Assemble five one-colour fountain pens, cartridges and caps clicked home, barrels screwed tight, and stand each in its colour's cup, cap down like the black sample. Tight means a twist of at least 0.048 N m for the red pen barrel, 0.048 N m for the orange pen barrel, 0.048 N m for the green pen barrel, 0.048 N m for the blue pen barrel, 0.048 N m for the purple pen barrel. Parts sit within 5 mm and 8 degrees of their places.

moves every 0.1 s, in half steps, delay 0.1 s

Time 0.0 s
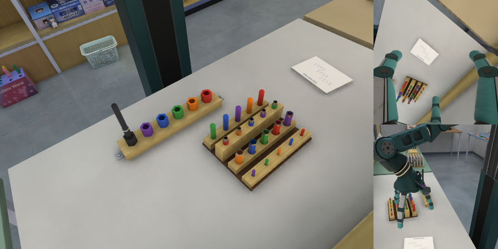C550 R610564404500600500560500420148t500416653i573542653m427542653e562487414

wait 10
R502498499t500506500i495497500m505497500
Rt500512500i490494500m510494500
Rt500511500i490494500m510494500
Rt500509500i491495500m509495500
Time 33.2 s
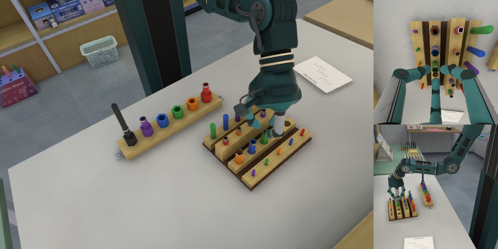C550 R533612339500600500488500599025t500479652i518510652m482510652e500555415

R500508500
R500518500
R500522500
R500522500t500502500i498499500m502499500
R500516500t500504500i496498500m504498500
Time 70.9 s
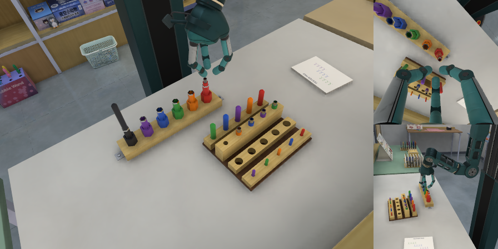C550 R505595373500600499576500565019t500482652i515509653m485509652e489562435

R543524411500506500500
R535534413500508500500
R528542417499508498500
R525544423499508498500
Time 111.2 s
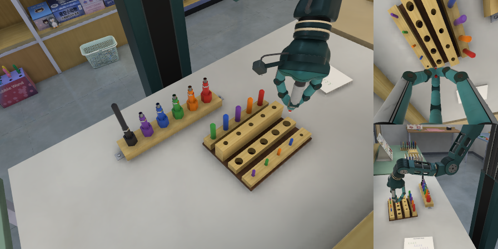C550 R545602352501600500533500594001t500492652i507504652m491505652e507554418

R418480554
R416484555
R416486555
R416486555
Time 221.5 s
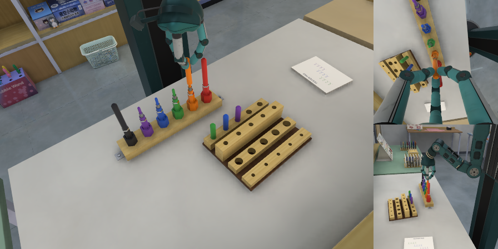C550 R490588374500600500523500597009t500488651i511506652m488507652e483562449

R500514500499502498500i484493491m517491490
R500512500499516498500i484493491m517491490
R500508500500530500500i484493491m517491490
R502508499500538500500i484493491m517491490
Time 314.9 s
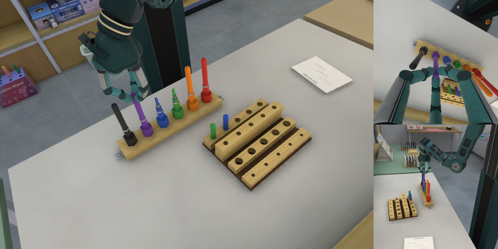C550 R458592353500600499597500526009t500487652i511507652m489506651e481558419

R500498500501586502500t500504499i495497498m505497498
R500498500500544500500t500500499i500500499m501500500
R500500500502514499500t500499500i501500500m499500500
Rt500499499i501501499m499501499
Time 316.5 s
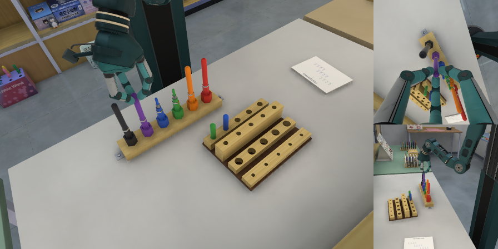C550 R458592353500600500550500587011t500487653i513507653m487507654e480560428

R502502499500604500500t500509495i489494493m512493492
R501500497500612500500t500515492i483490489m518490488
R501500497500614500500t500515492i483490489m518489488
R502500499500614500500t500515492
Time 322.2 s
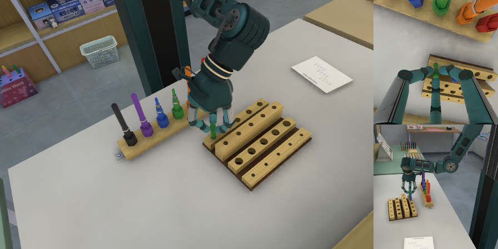C550 R502614345500600500593500536014t500486653i514508653m487508652e496555413

Rt500503500i495497500m502499500
Rt500505497i494497496m506497496
R500496500t500509494i488493492m512493492
R500472500t500513492i484491489m517490489
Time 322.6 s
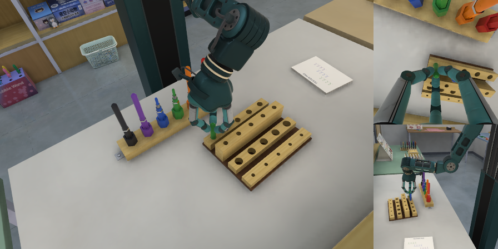C550 R502614345500600500593500536010t500488653i512507653m488507652e496555413

R498444501499498498500m515491491
R488430511499486498500t500512494
R476432526500476500500
R470444531501468502500
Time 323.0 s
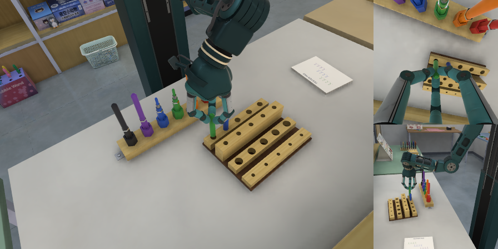C550 R501603346501600499591500541008t500489652i511506652m489507652e494557416

R466454533501464502500
R463462533500464500500
R465466532502464499500
R466466533502464499500
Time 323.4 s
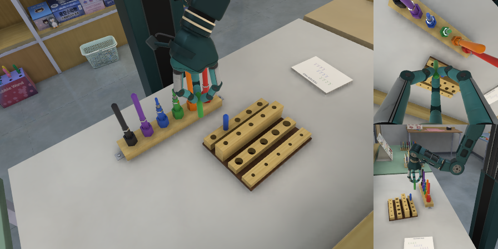C550 R493593353500600499578500563008t500489652i511506652m489507652e489560425

R464466534500464500500
R464466534498464501500
R466468533501464502500
R469472530501466502500
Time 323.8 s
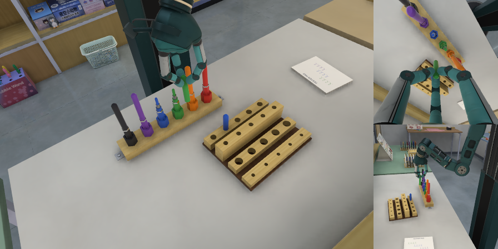C550 R486586361500600499558500582008t500489652i511506652m489507652e486561432

R470476529500468500500
R475488524500474500500
R480498518502480499500
R490502510
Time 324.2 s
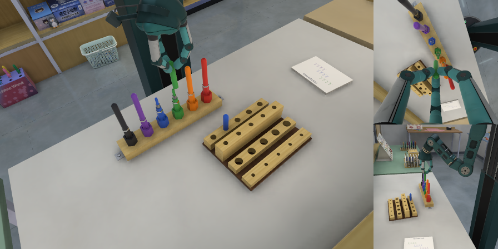C550 R480582366500600499539500592008t500489652i511506652m489507652e484562437

R497502502
R502502499
hold
hold
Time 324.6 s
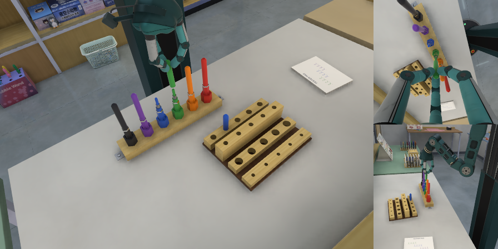C550 R479582367501600500537500593008t500489652i511506652m489507652e484562438

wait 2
R499504498
R499512498
R500522500
R500530500498500501500
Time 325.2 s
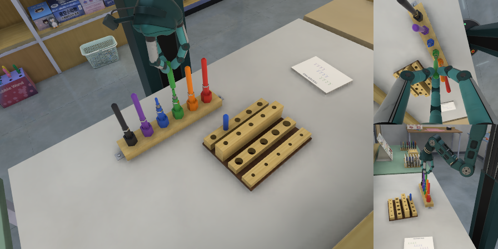C550 R479584367501600500537500593008t500489652i511506652m489507652e484562439

R500528500
R501520502
R500514500
R500514500500502500500
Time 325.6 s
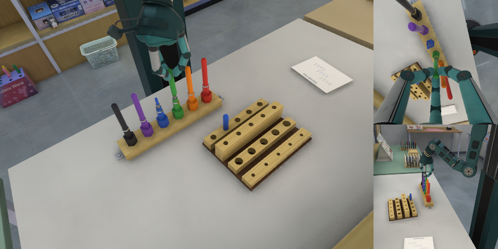C550 R479589367500600500537500593008t500489652i511506652m489507652e483562442

R500512500500516500500
R500508500500530500500
R500508500500538500500
R500508500502540499500
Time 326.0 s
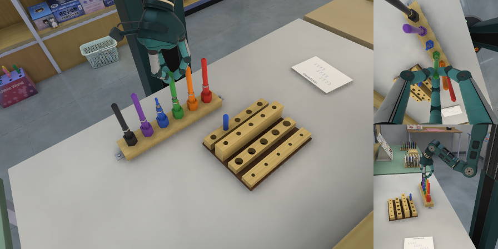C550 R479591367500600499550501587008t500489652i511506651m488507652e484562441

R501508502502540499500
R500506500501538502500
R500500500501524502500
R500498500
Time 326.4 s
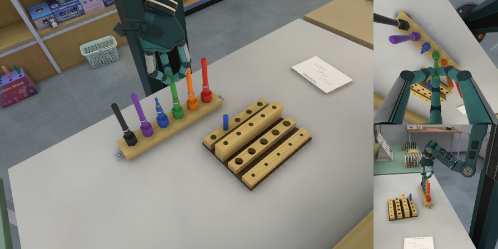C550 R479592367500600500571500570008t500489652i511506651m488507652e484562439

hold
hold
hold
R499502498t500513493i484492490m516490490
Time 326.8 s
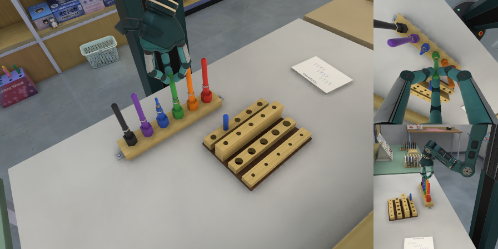C550 R479592367500600500572500569008t500489652i511506651m488507652e484562438

R500504500500502500500i483491489m517490489
R500506500500516500500i483491489m517489489
R501508502500534500500t500514492i483491489
R501506502500564500500
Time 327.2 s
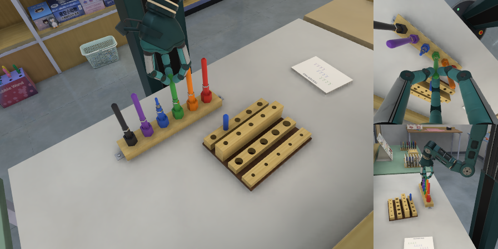C550 R479592367500600500578500563008t500489652i511506651m489507651e485562437

R501504502500584500500t500510495i487493493m513492493
R502500499500564500500t500503499i495498498m505497498
R502498499502530499500t500499500i501500500m499500500
R500498500502510499500t500499500
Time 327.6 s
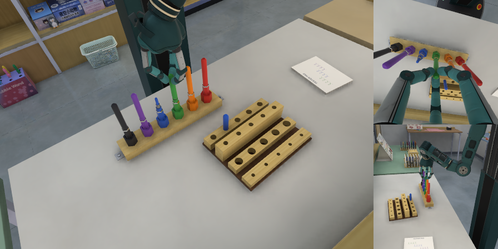C550 R479592367500600499597500522010t500488652i512507652m488507652e486561431

R498498501500496500500t500498500i501501500m499501500
R499500503500458500500t500498500i502501500m498501500
R501500502500420500500t500497499i503502499m497502499
R500500500500402500500
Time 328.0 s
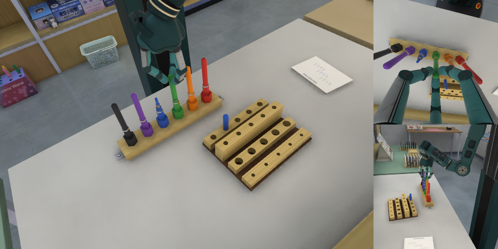C550 R479592367500600500592500540014t500485652i514508652m486508652e485562435

R500500500500400500500t500497500i502501500m499501500
R498500501500398500500t500497501i501501501m499501501
R498500501498404501500t500501501i500500501m500500501
R500498500497438499500t500504501i497498501m503498501
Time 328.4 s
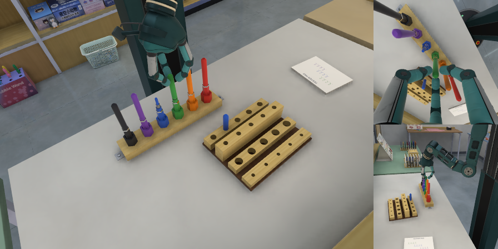C550 R479592367500600501541499591020t500482652i516509652m484509652e483562443

R500500500497474499500
R500500500500492500500i496498500m504498500
R500500500500506500500t500505498i495497497m505497497
R500500500500542500500t500508496i491495495m509495495
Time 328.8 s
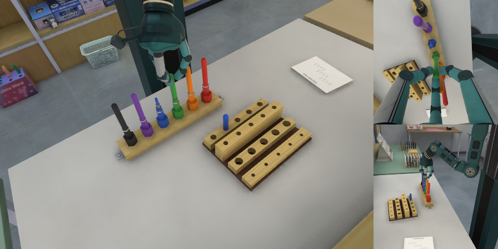C550 R479592367500600500521500598013t500486653i513507653m487508653e483562444

R500500500500580500500
R500500500500598500500
R500500500500602500500t500507497i491495496m509495496
R502500499500602500500i491495495m509495495
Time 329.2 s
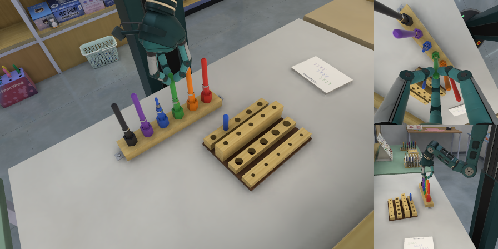C550 R479592367500600500571500571010t500488652i512507651m488507652e484562438

R502500499500596500500t500506498i493496497m507496497
R501500497501564502500t500502499i498499499m502499499
R499500498503528501500t500499500i501500500m499500500
Rt500499500i501501500m499501500
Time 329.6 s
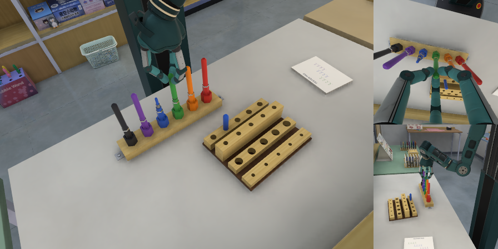C550 R479592367500600499598501521011t500487652i512507652m488507652e486561430

R501500502500494500500t500498500i502501500m498501500
R501500502500458500500t500498499m498501499
R500500500500420500500t500497499i502501499m498501499
R500500500500402500500t500496500i502501500m498501500
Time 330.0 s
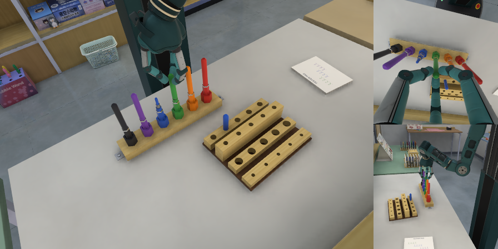C550 R479592367500600500592500540015t500485652i514508652m486508651e485562435

R501500502500398500500m498501501
R498500501499398498500i502501501
R500498500499404498500t500502501i499500501m501500501
R499498498497438499500t500504500i497498500m503498500
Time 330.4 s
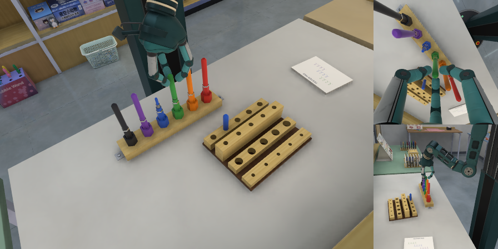C550 R479592367500600501541499591020t500482652i516509652m484509652e483562443

R500500500498472501500t500505500i496498500m504498500
Rt500503499i497498499m503498499
R500500500500506500500t500507497i491495496m509495496
R500500500499542498500t500502499i498499499m502499499
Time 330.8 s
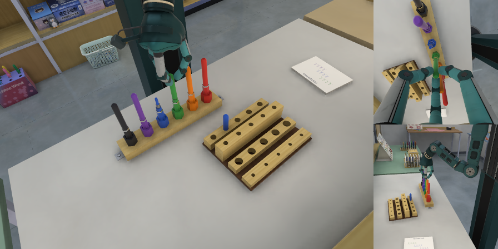C550 R479592367500600500522500598012t500486652i513507652m487507652e483562444

R500500500500580500500t500506497i492496496m507496496
R500500500500598500500t500511495i487492492m513492492
R502500499500602500500t500511494i485492491m514492491
R502500499500602500500i486492492m514492492
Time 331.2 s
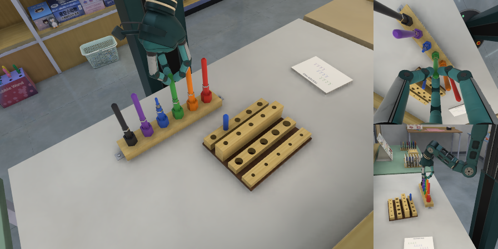C550 R479592367500600500571500571009t500488651i511506651m489507651e484562438

R501500497500596500500t500508496i490494494m510494494
R499498498501564502500t500502499i497498498m503498498
R500498500503528501500t500499500i501500500m499500500
Rt500499500i501501500m499501500
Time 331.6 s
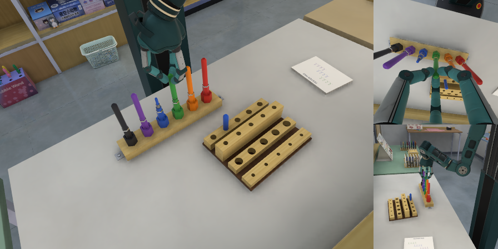C550 R479592367500600499598501521010t500487651i512507651m488507651e486561430

Rt500498500i501501500m499501500
Rt500498500i502501500m498501500
Rt500498500m498501500
Rt500498500
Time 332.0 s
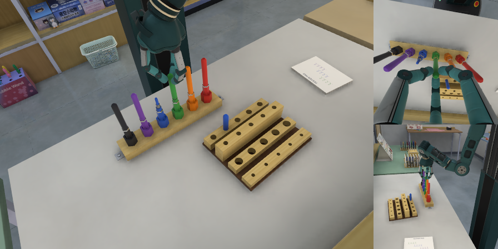C550 R479592367500600500598500520015t500485652i514508652m486508651e486561430

R500500500500484500500t500497500i502501500
R500500500500446500500i502501501m498501501
R500500500499414498500t500498501
R499500503499400498500
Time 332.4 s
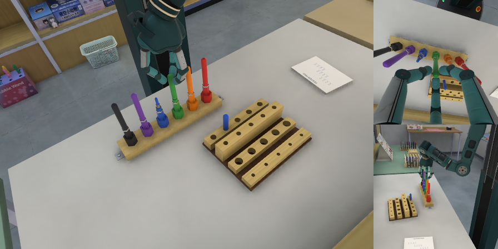C550 R479592367500600501589500545020t500482652i516509652m485509652e485562435

R499500503498398501500
R500500500498398501500
R500500500499414498500t500505500i496498500m504498500
R499500498499450498500
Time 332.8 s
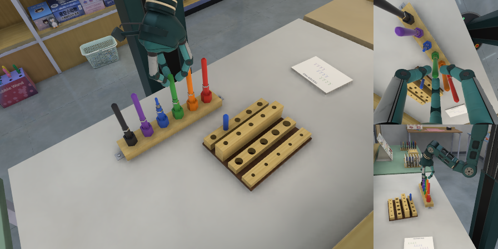C550 R479592367500600500536500593021t500481653i516509653m484509652e483562443

R499500498498480501500t500503500i498499500m502499500
Rt500504498i494497497m505497497
R501500502500516500500t500501500i499499500m501500500
R501500502499554498500t500503499i497498499m503498499
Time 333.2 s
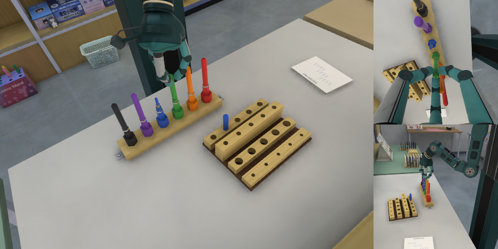C550 R479592367500600500522500597012t500486652i512507652m488507652e483562444

R500500500500586500500t500507497i492495496m508495496
R500500500500600500500t500511494i486492491m514492492
R502500499500604500500t500510495i488493492m512493493
R501500497500602500500t500508496i489494494m510494494
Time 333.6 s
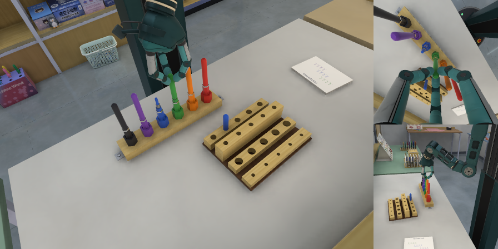C550 R479592367500600500575500566009t500488652i511506651m489507651e485562437

R501498497501586502500t500505498i494496497m506496497
R500498500501552502500t500501500i499499500m501499500
R500500500502520499500t500499500i501500500m499500500
Rt500499500i501501500m499501500
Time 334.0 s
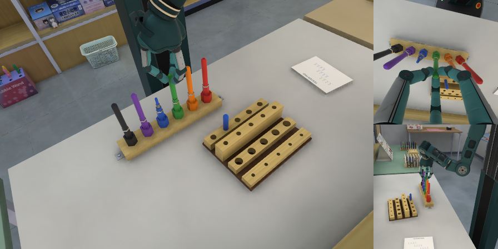C550 R479592367500600499598501521011t500487652i512507652m488507652e486561430

R500500500500486500500t500498499i502501499m498501499
R500500500500446500500t500498500m498501500
R500500500500412500500t500497500i502501500m498501500
R501500502500400500500i502501500m498501500
